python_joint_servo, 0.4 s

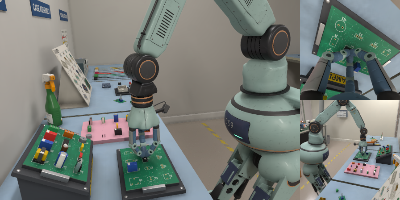R joints -12 36 109 -3 28 -71, 448 100 44, 0 0 -100, 8 100 0, 0, tips 0 -7 145, 5 3 145, -6 3 145. Torso joints 287. Base. Camera 587 687 400, -25 -92 -31, -96 27 -3
arm.servo_j([-0.208, 0.627, 1.898, -0.052, 0.496, -1.235])
arm.gripper.move(0.000)
arm.move_thumb(0.000, -0.007, 0.145)
arm.move_index(0.005, 0.003, 0.145)
arm.move_middle(-0.006, 0.003, 0.145)
torso.move(0.287)
base.move(0.000, 0.000, 0.000)

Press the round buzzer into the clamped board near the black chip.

arm.servo_j([-0.162, 0.572, 1.863, -0.034, 0.585, -1.297])
arm.gripper.move(0.028)
arm.move_thumb(0.000, -0.022, 0.146)
arm.move_index(0.019, 0.011, 0.147)
arm.move_middle(-0.019, 0.011, 0.147)
